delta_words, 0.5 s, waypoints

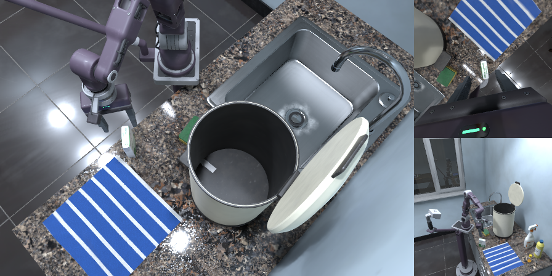R -220 844 367, 5 100 -8, -98 3 -21, 66. Camera 1038, 2 93 36, 100 -2 0

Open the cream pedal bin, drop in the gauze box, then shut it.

R left 3 down 44 away 2 tipaway 5 cw 1 tipleft 3
